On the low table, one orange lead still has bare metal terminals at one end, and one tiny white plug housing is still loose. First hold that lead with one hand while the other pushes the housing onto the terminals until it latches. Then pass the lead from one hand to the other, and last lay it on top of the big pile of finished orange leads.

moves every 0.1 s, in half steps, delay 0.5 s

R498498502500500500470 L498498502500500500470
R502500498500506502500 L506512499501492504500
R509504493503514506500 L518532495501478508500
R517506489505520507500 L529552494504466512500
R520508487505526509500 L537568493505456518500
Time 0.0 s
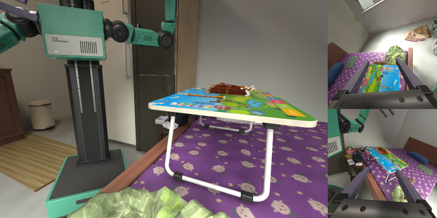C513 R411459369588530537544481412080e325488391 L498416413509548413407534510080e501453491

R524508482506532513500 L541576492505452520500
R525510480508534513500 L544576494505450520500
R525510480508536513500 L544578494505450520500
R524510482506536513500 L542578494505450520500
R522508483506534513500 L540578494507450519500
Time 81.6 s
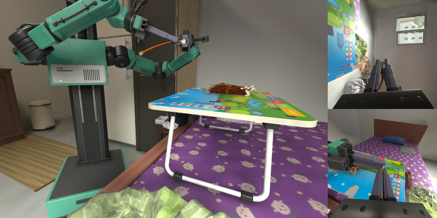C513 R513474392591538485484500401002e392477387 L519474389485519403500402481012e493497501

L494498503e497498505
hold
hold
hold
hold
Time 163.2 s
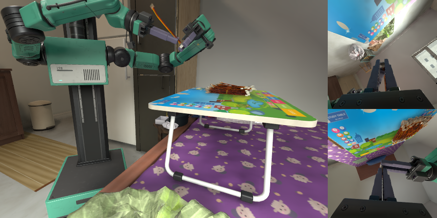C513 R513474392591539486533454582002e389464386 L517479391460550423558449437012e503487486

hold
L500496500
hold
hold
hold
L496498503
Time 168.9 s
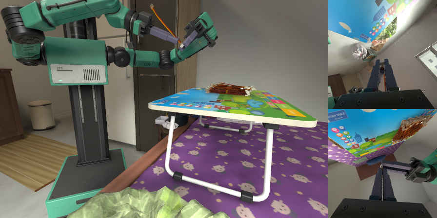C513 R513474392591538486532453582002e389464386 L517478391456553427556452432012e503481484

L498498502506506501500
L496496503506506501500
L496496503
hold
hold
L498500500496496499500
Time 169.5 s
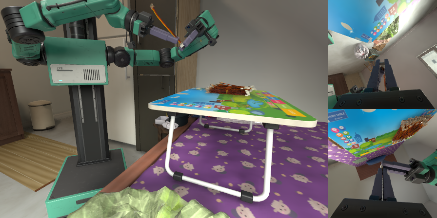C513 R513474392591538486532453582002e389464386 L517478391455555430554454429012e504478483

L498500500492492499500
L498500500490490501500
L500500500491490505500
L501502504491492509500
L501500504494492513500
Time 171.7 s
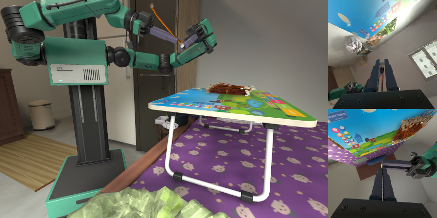C513 R513474392591539486532454582002e389464386 L518478392455543422567458438012e503487486

L497496505
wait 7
L498496500
hold
hold
L496496503
hold
hold
hold
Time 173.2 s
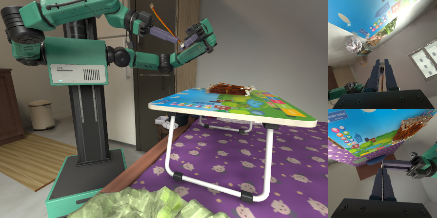C513 R513474392591538486532454582002e389464386 L518478392455544422567458438012e503487486

hold
hold
L496498501
L496498499
hold
L496498501
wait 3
L494498499
hold
L496498501
hold
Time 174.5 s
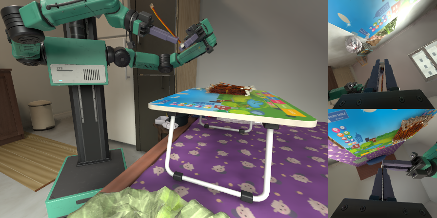C513 R513474392591539485533454582002e389464386 L518478392455543422567458438012e503487486

hold
hold
L496498499
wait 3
L496498501500500498500
L496496503
L496496503500500498500
L496496503500500498500
hold
hold
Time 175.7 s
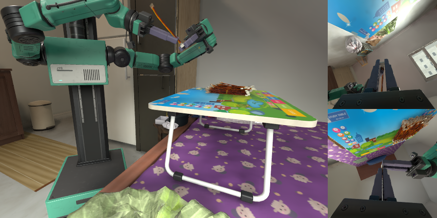C513 R513474392591539485533454582002e389464386 L517478391455543422566458438012e503487486

hold
L496496503502500498500
hold
L496496503500500498500
L496496503500500498500
hold
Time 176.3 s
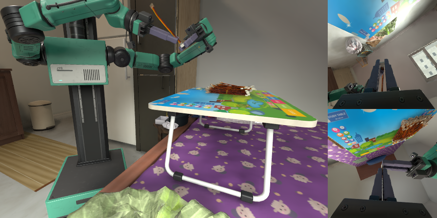C513 R513473392591539486533454582002e389464386 L518478392456544422566457438012e503487486

L496496503
hold
hold
L496498501
L496498499500500498500
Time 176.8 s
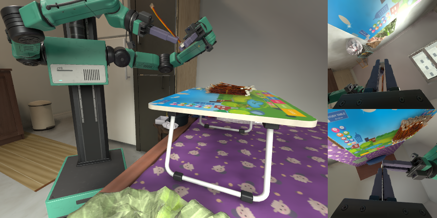C513 R513473392591538486532454582002e389464386 L518478392457546422565457438012e503487486

L496498499502500498500
L496498499502500498500
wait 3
L494498503500500498500
hold
L494498503
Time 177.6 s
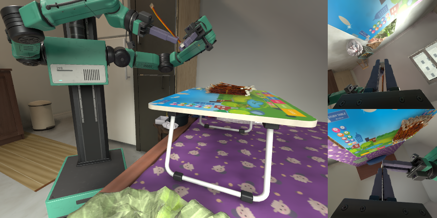C513 R513474392591539485533454582002e389464386 L518478391458547423565456438012e503486486

L494498503502500500500
hold
L494498503
hold
hold
L496498501500500498500
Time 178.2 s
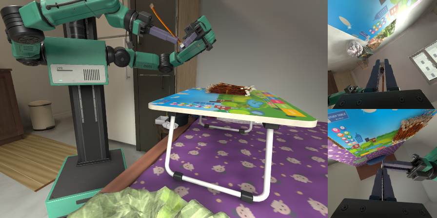C513 R513474392591539486533454582002e389464386 L517478392459548423565456438012e503487486

L498496500502500498500
L498496498
L498496498
hold
hold
hold
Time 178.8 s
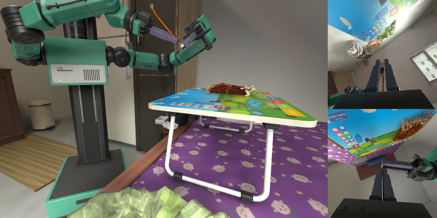C513 R513474392591539486533454582002e389464386 L518478392460549423565456438012e503487486

L494496501500500498500
L492494501
L490494501498502498500
L490492501497502496500
L490492501497504496500
L490492501
L490492499
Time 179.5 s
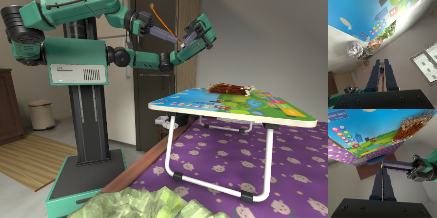C513 R513473392591538485533454582002e389464386 L518478392460550423564456437012e503485486

L490492499498502500500
hold
hold
L494496501
L496498503499502504500
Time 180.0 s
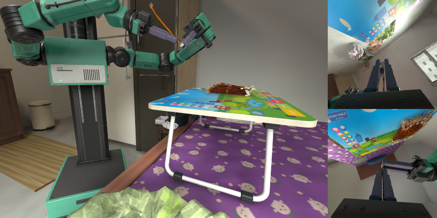C513 R512473392591538485533454582002e388464386 L517478392461551423562454437012e503485486

L496498503
L498498502
L496498503500500500500
L496498503
L496496503
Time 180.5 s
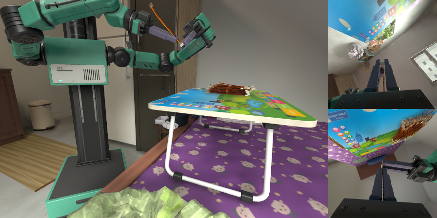C513 R513473392591538485533454582002e388464386 L517478392460550423563454437012e503486486

hold
hold
hold
hold
L496496503
hold
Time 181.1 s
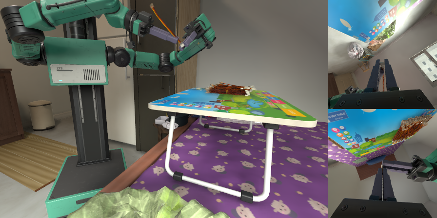C513 R513473392591538486532454582002e389464386 L518478392460550423563454437012e503486486

L496496503498502498500
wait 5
L498496502
hold
hold
L496496503
hold
hold
hold
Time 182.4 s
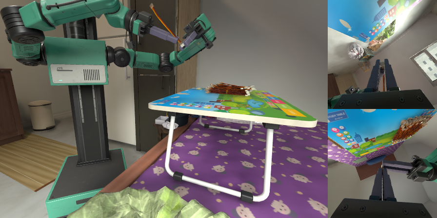C513 R513473392591538486532453582002e389464386 L518478392460550423562453437012e503486486

L498496502
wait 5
L496496503
L494496501
L492494501498502498500
L492492499497504496500
L492494499497504496500
L492494501497502496500
L492494501498502498500
hold
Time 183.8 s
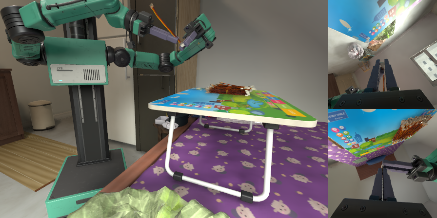C513 R513473392591538486532453582002e389464386 L518478392460550423562453437012e503486486

hold
L494494501501500504500
L492494501501498506500
L492494501497502505500
L494494501492508503500
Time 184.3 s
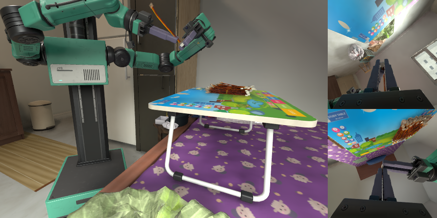C513 R513473392591538486533454582002e388464386 L517477392461551423560450437012e503486486

L494494501492510497500
L494494501493508493500
L494494501497504490500
L494494501500500488500
L494494503505496491500
